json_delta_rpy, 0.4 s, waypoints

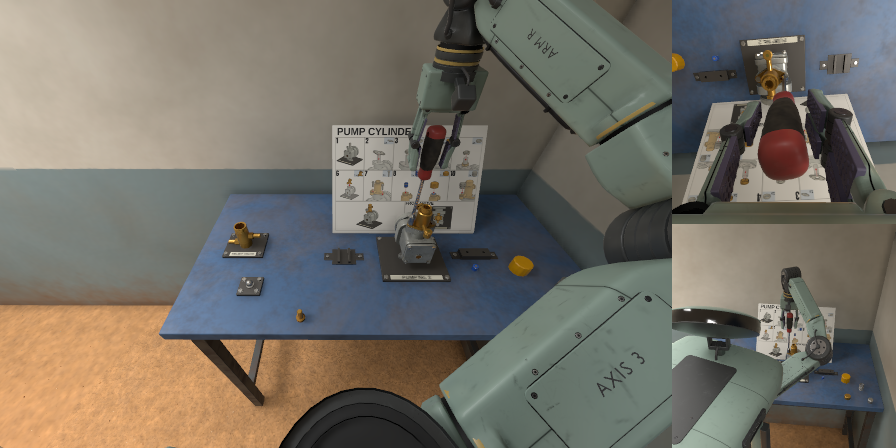R 695 -18 302, 0 0 -100, -22 98 0, 46. Base. Camera 235 24 533, 70 21 -69, 29 -96 0

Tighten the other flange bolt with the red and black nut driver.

{"arm": {"position": {"x": 0.3, "y": -0.2, "z": 0.2}, "rotation": {"roll": 0.0, "pitch": 0.0, "yaw": 6.0}, "grip": 0.18}}
